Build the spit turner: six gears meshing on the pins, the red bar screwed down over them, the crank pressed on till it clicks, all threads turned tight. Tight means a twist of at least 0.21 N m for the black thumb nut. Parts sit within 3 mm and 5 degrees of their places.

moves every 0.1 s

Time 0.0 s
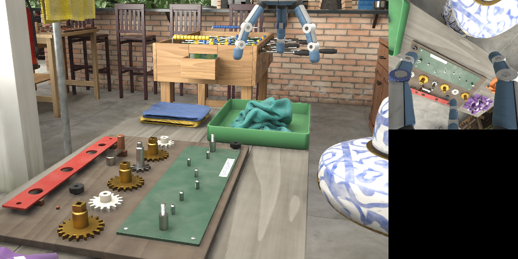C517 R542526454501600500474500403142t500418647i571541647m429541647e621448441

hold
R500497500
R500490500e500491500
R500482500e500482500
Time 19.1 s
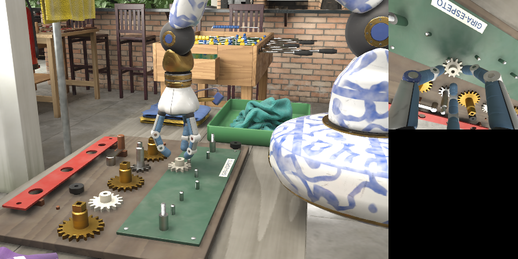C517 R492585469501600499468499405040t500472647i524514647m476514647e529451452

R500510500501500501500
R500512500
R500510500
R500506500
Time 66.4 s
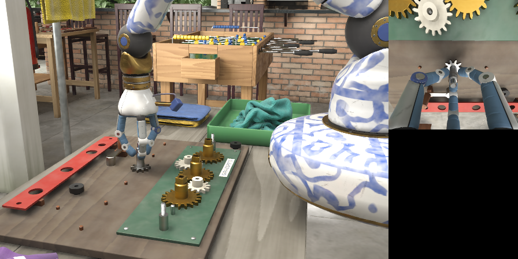C517 R469586470501600499431500428019t500483646i516509646m485509647e516462445

Rt500504500i496498500m504497500
Rt500499500i496498500m500500499
Rt500501500i500499500m502499499
Rt500507497i492495496m510494495
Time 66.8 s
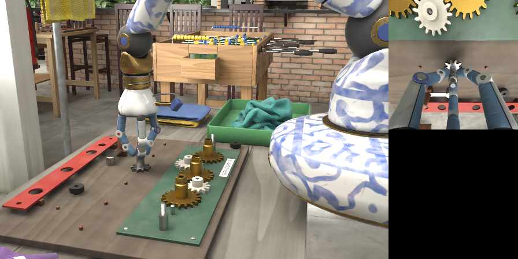C517 R469586470501600499431500428016t500484647i514508647m486508647e516462445

Rt500513494i486492492m516490491
R500497500t500513494i486492491m516490491
R500490500t500512494m515491491
R502480496
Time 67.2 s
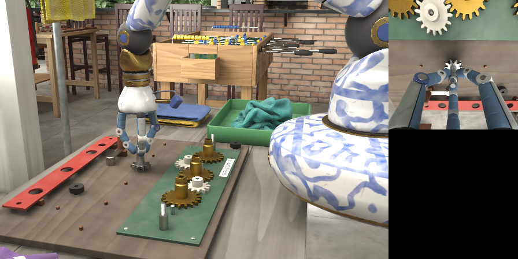C517 R469583470501600499431500428013t500485646i513507646m488507646e517461445

R504471489
R508468479t500513494i486492492m516490491
R513471467t500514492i484491490m518489489
R516477458t500516491i482489488m519488487
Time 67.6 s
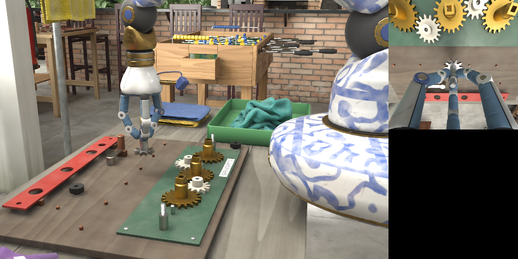C517 R474571460500600499431500428012t500486646i512507646m488507646e525451438

R518484452t500517490i481489487m520488486
R519489450t500516491
R520493450e518487475
R519497450499500500500e516490476
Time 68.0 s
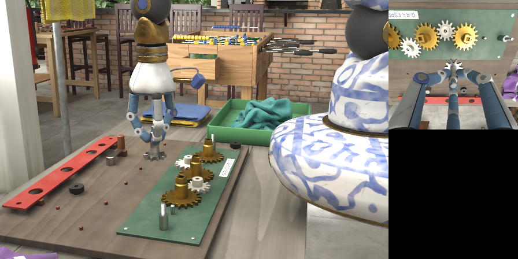C517 R482567439500600500431500428012t500486646i512507646m488507646e534444428

R519500450
R518503453
R516509457
R513516466
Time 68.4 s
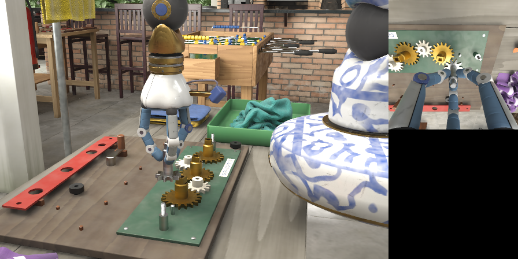C517 R490570420500600499431500428012t500486646i512507646m488507646e539441419

R508520478
R504519489
R502514496
R501507499
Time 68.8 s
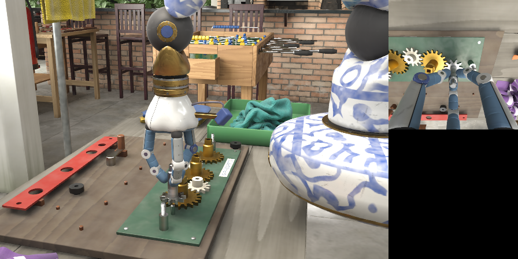C517 R492577415501600499431500428012t500486646i512507646m488507646e535445416

R500502500
hold
hold
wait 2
R500501500
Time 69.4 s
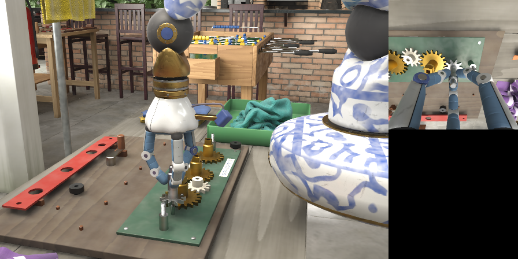C517 R492577415501600499431500428012t500486646i512507646m488507646e534445416

R500502500501499500500
R500504501
R500506501501498501500m519487487
R500508501501499501500
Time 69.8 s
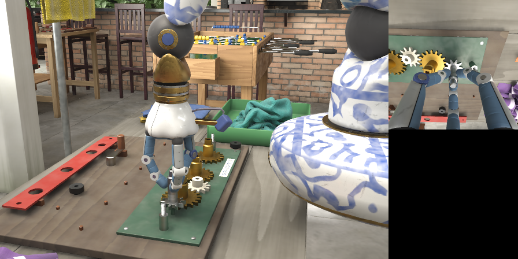C517 R492580416500600500432500426012t500486646i512507646m488507646e533446415

R500508500
R500508500
R500508500
R500506500
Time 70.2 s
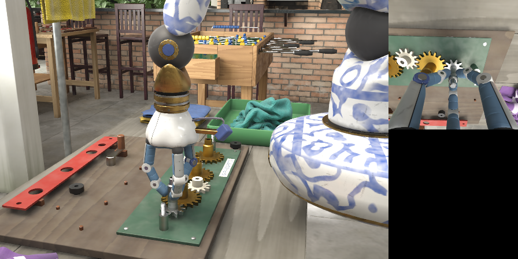C517 R492584415500600501432500427012t500486646i512507646m488507646e530448415

R500503500
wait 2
R500500500
hold
Rt500513494i486491492m515490491
Rt500504498i495497497m505496497
Rt500499500i501500500m499500500
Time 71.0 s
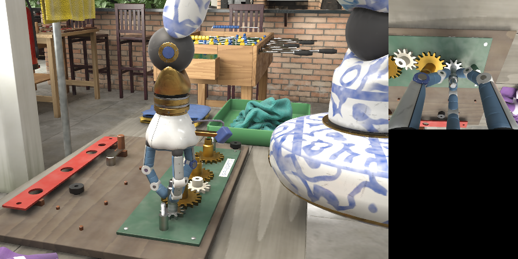C517 R492584415500600501432500427014t500485646i513508646m487507647e529449415

Rt500499500i501501500m499501500
Rt500498500i501501500m499501500
Rt500498500i501501500m498501500
Rt500494500i505503500m494503500
Rt500491500i509505500m491505500
Rt500492500i508504500
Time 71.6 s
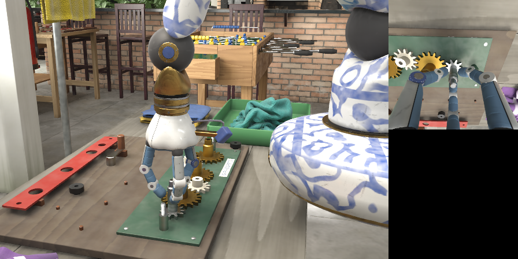C517 R492584415500600501432500427027t500478647i518511646m482510647e529449415

Rt500495500
hold
hold
R500499500
R500494500
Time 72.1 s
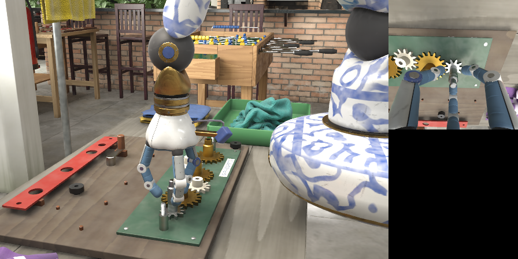C517 R492584415500600501432500427037t500473647i523513646m477513647e529449415

R500488500
R501481500
R501477500
R500481500
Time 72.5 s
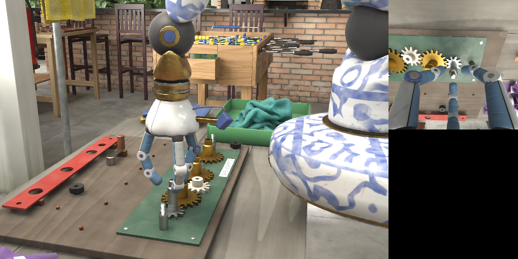C517 R492577415499600501432500426037t500473647i523513646m477513647e535445415

R499488500
R500495500
R500498500
hold
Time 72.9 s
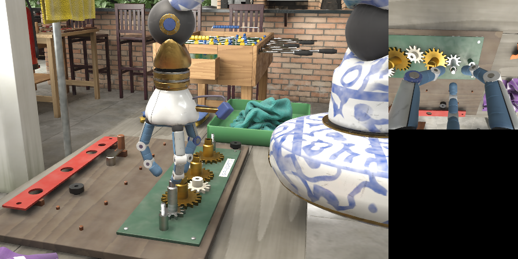C517 R492574415500600501432500427037t500473647i523513646m477513647e537443416

hold
R495499505500501500500t500497500i503501501m497502500
R488498511500505500500t500491500i507504501m492505500
R479499520500519500500t500486500i512507500m488507500
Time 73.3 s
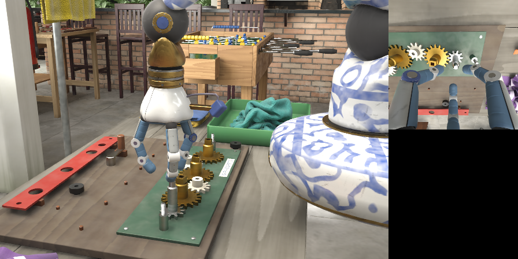C517 R488573418500600501428500431047t500468647i527515647m473516647e536444417

R472499527500534500500t500483500i515509500m485508500
R471499527501545500500t500483500i516509500m484509500e482514493
R474499524501551500500e483515489
R477500520501553500500e484515489
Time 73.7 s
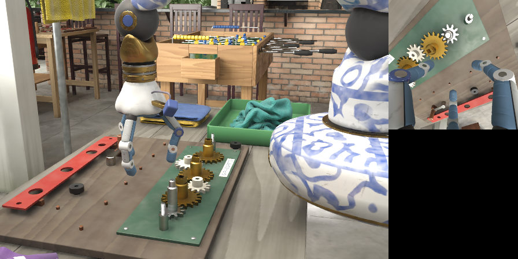C517 R477573429502600501400502491085t500449647i543525647m456525647e529449415

R479500520500553501500e485516491
R481500519500554501500
R482499517501554500500
R483499516501553500500
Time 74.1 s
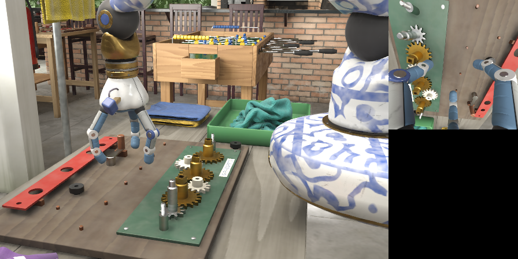C517 R468573436503600500424502565087t500449647i545525647m455526647e523456411

R483500516501553501500
R483500516501554501500
R483500515501554501500
R484500515501554501500
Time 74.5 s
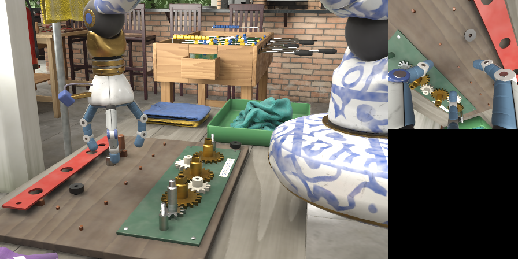C517 R461573443503600499493501600087t500448647i545525647m455526647e517464408

R484500516501554501500e486521494
R483501516501554501500e486523495
R482502516501554501500e486523499
R481502518501554501500e486523503
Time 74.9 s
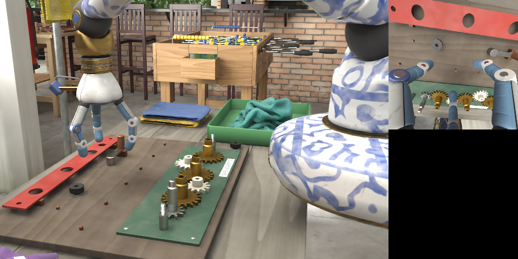C517 R453574449503600499567499574087t500448647i545525647m455526647e511473406

R480502519501553501500e485525505
R478504520501553501500e484527510
R475506522501553501500e484530514
R472511526501548501500
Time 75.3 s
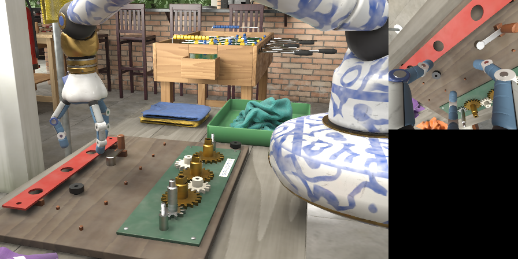C517 R443576458502600499600498506087t500448647i545525647m455526647e504485411

R471517527501538501500
R477522521501523501500
R485523514500510501500
R493519506500503501500
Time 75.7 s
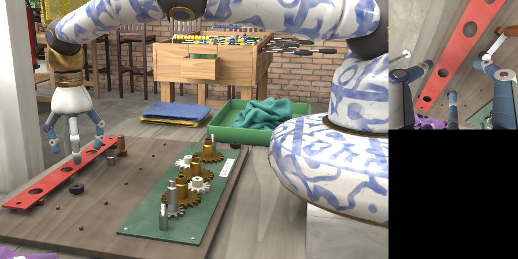C517 R434585466502600499597498476087t500448647i545525647m455526647e498499422

R498513503
R500506501
hold
hold
hold
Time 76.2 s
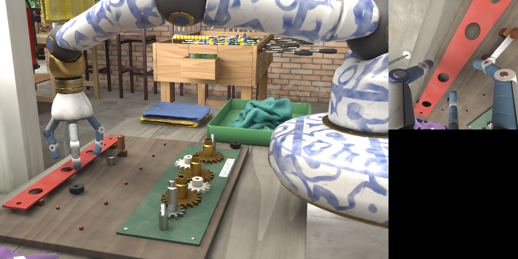C517 R434587466502600499597498476087t500448647i545525647m455526647e497501423

hold
R500503500500500501500
R500507500
R500511500
R500513501500500501500
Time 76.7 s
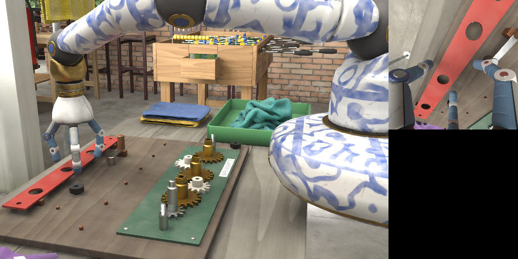C517 R434590466501600499597499476087t500448647i545525647m455526647e497502423

R500511501
R500507500
R500503500
R500501500
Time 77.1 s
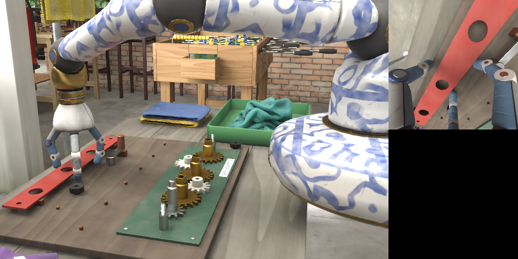C517 R434594467500600499597500476087t500448647i545525647m455526647e497504423

hold
hold
Rt500511501i491495500m509495500
hold
Rt500511500i491495500m509495500
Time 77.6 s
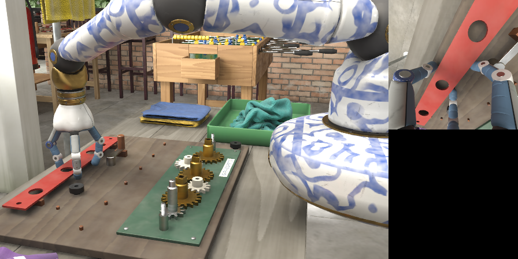C517 R434594467500600499597500476071t500458648i538522647m462522647e497504423

Rt500511500i492496500m508496500
Rt500512499i491495499m508496500
Rt500512498i491494498m508495499
Ri492492498m508493498
Rt500510498i493490498m507491498
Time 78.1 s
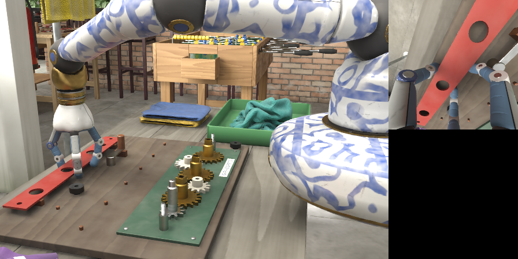C517 R434594467500600499597500476062t500461648i532521647m467521647e497504423

Ri494488498m506489498
Rm506488498
hold
hold
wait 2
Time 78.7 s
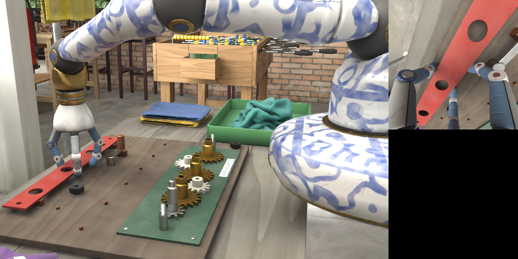C517 R434594467500600499597500476061t500460648i532519647m468519647e497504423

R500498500
hold
hold
R500496500
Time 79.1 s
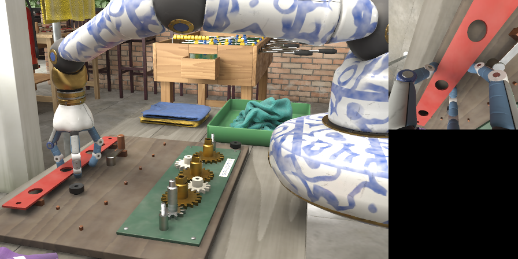C517 R434594467500600499597500476061t500459648i532519647m468519647e497504423

R500493500
R500489500
R501487500
R501487500
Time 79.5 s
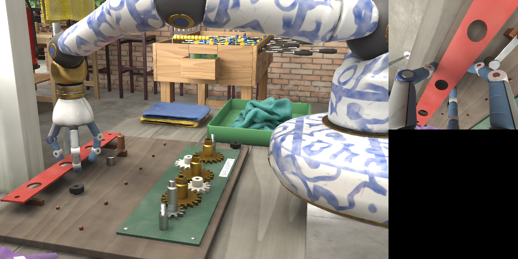C517 R434590467500600499597500476061t500459648i532519647m468518647e497502423

R500490500
R500494500
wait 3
R500497500
hold
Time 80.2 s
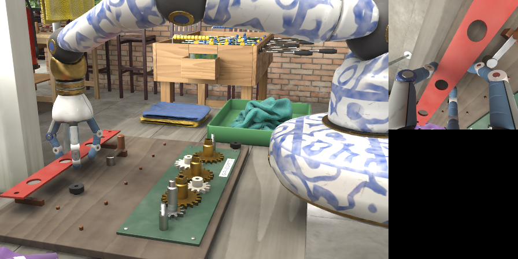C517 R434589467500600499597500476061t500459648i532519647m468518647e498500423

hold
hold
R501496500
R501492500
R500486500
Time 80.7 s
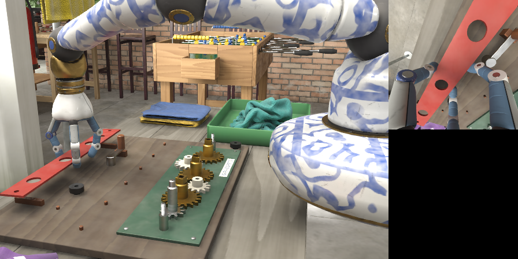C517 R434587467500600499597500476061t500459648i532519647m468518647e498500423

R500482500e501494497
R500477500
R501474500500499500500
R501476500500492500500
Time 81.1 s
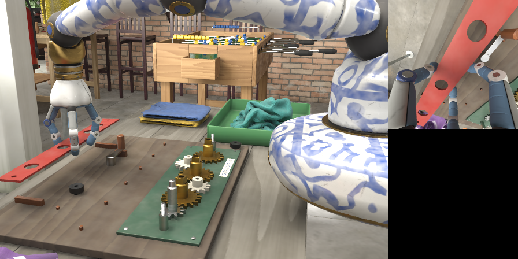C517 R434579467500600499597500477061t500459648i532519647m468518647e499496422

R502482501500485500500
R503489502500478501500
R505493502500473501500
R507496501500470500500
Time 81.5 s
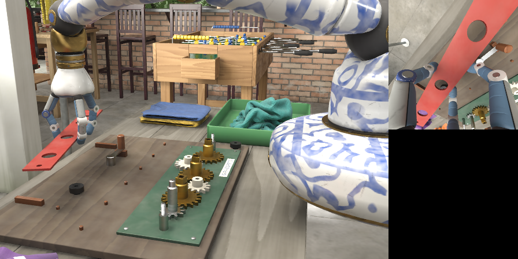C517 R435574467499600499600501507061t500459648i532519647m468518647e500491422

R509497501501467500500
R509498501500465501500e503490497
R511498500500465500500
R512498499500465500500
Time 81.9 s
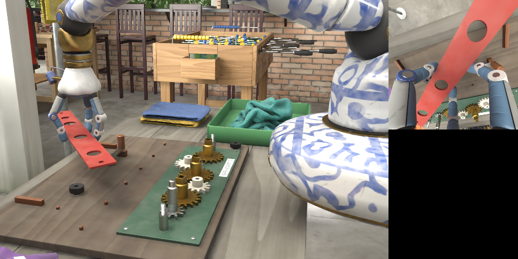C517 R439574468499600499584502554061t500459648i532519647m468518647e501487421

R513498498500465500500
R514497498499465500500
R515498498499465500500
R517498497499465500500
